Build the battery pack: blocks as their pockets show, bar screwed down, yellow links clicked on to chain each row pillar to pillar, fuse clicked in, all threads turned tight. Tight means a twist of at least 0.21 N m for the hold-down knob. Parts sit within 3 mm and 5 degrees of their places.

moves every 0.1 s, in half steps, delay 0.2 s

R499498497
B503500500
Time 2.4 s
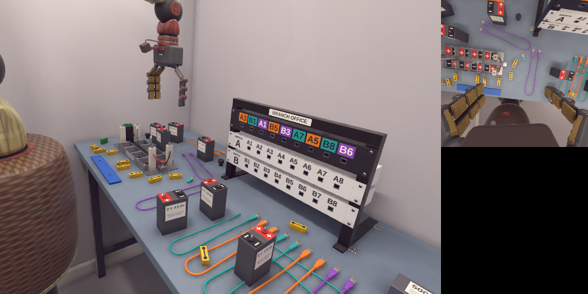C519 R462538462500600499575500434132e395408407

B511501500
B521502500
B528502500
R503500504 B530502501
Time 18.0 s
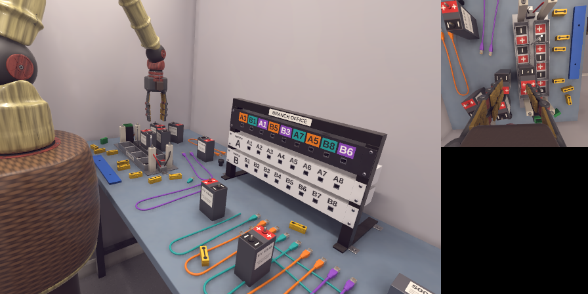C519 R436568540500600499419500442056e406430465

R510524510
R503514499
hold
hold
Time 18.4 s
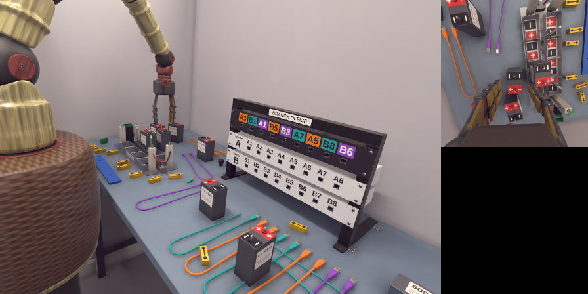C519 R442574546500600500417499444065e410436470

R499498497
hold
hold
R499504497
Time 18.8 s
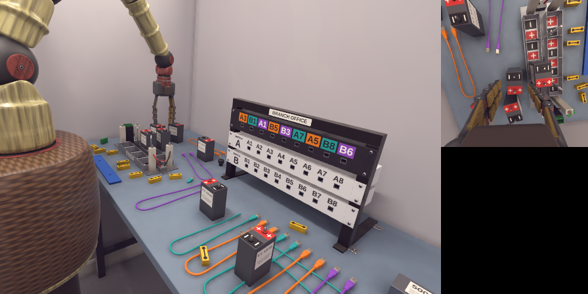C519 R442574546500600500417500444064e411437471

R500514496
R500530496
R501540498
R499542497
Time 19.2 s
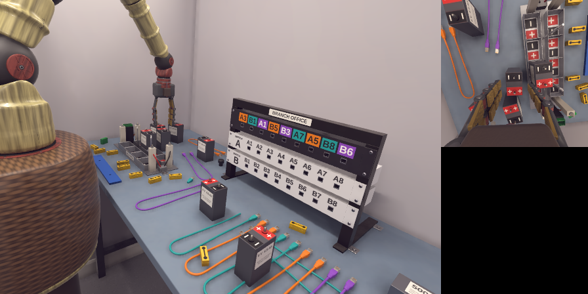C519 R441577546500600500417500444065e411438472

R499534497
R499522497
R499514497
hold
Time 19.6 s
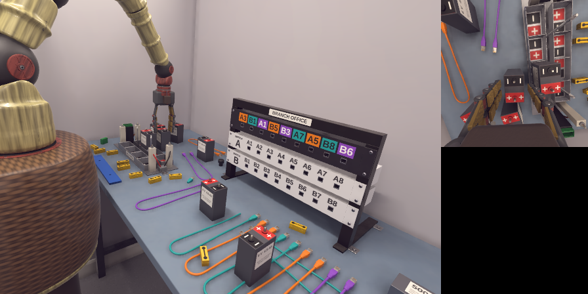C519 R441585546500600500417500444065e412442475

R502500497
hold
R502498497500502500469
R499496497
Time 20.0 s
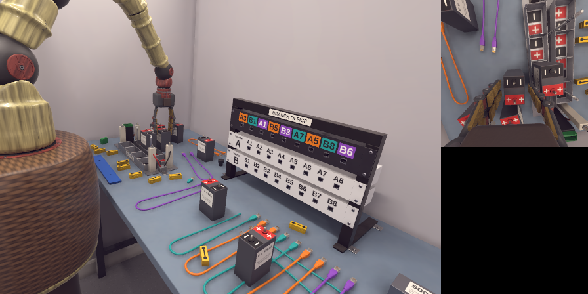C519 R441587546500600500417500444065e413444476

R499496497
hold
hold
hold
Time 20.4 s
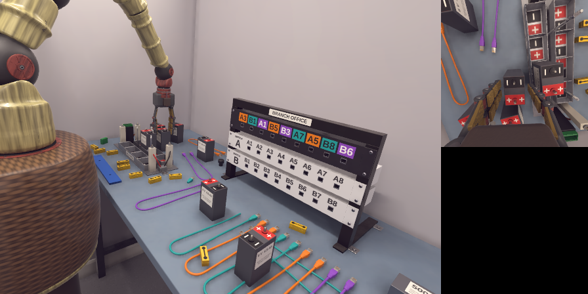C519 R441587546500600500416500445064e413444476

hold
hold
hold
hold
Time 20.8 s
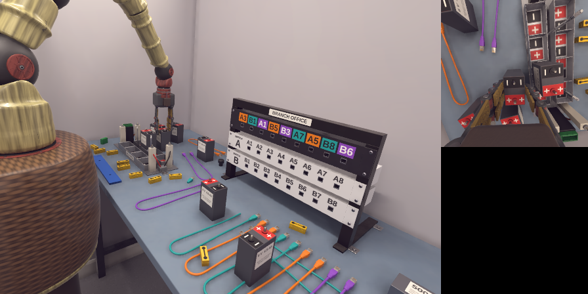C519 R441587546500600500416500445047e413444476

R499492497
R499484497
R499464497500498500500
R501438498
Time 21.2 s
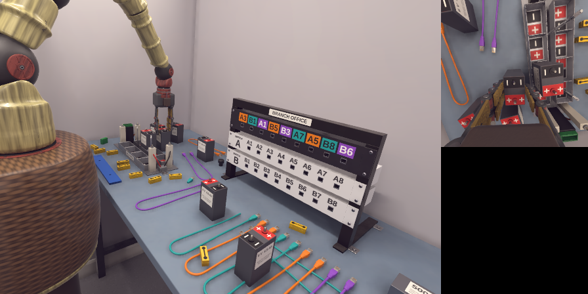C519 R441587546500600500416500445046e413444476

R499414497503496499500
R493394496500496500500
R480388496500494500500
R462392499500494500500
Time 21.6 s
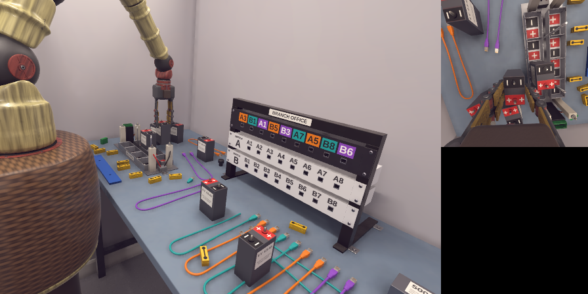C519 R441576546500600500418500443046e411438472

R440410497500494500500
R421426498500494500500
R411452496500494500500
R411476496500494500500
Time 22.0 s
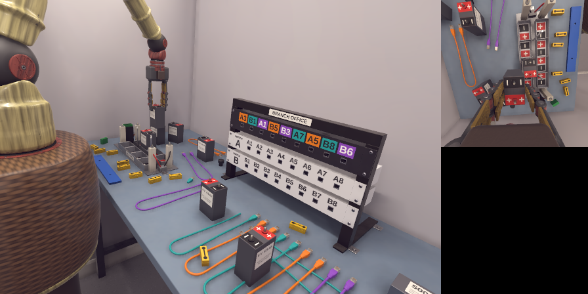C519 R432556546501600500420500440046e404428464

R429506495499496502500
R461534497
R487554495
R499560497
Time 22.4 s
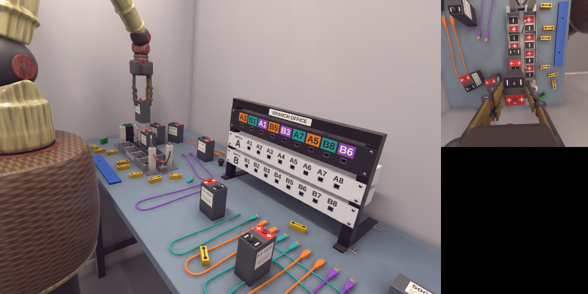C519 R416555546501600500422500437046e396424461

R502558497
R500556496
R498546495
R497530496
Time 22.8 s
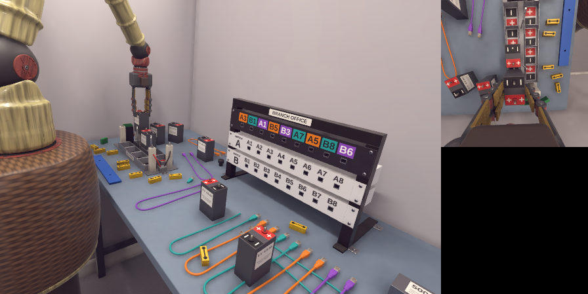C519 R415568546500600499422499437046e397430466

R499512497
R501498498
hold
hold
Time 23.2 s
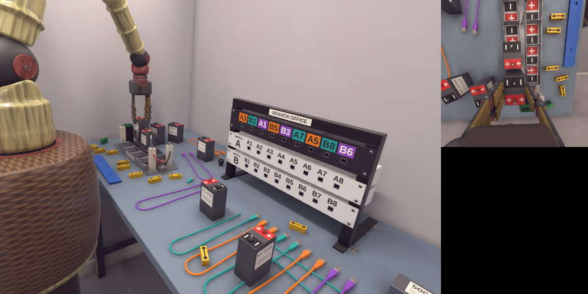C519 R415575546500600499422500437046e397434470

hold
hold
R503500495
R506510494
R504520493
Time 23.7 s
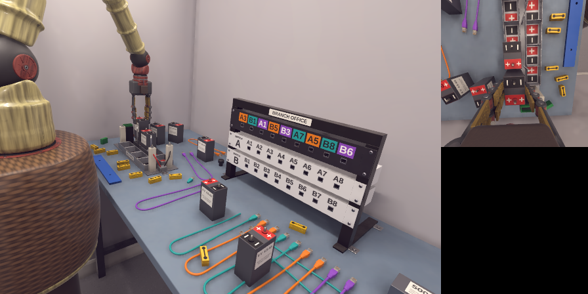C519 R415575546500600499422500437046e398434470

R502522497
R499524497
R499524497
R500520496
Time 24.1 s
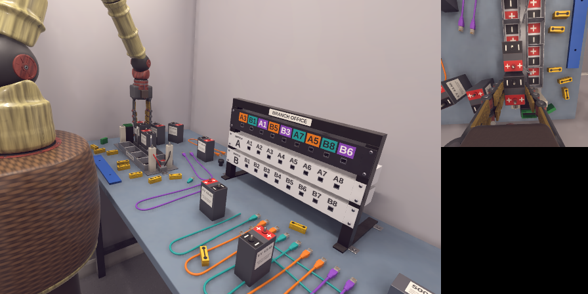C519 R416581545500600499422500437046e398436472

R502514497
hold
R501496498
hold
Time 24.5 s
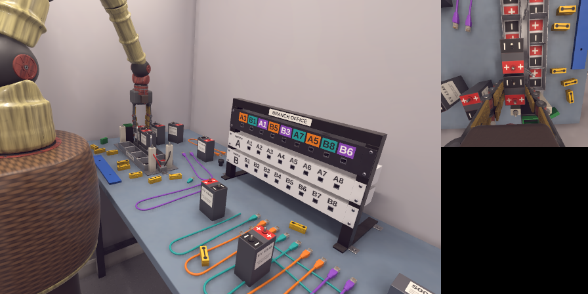C519 R416586545500600499422500437046e399439475

hold
R499500497500500500510
R499500497500500500509
hold
hold
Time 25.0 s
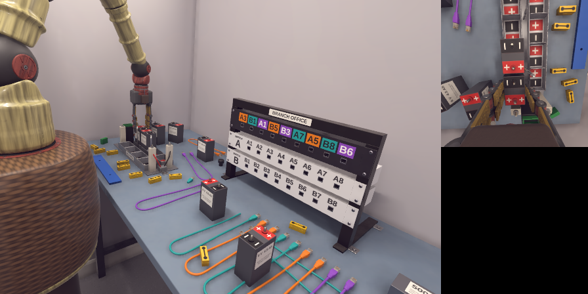C519 R416586545500600499422500437046e399439475

hold
hold
hold
hold
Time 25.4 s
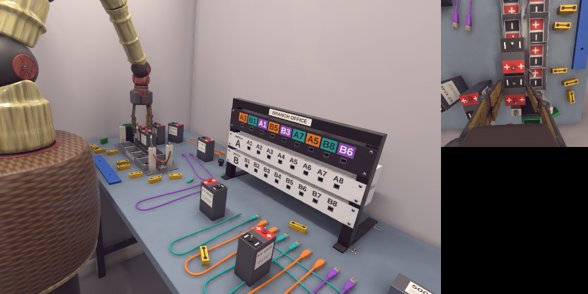C519 R416586545500600499422500437056e399440475

R500490496
R500482496
R501464498500500500509
R503444499
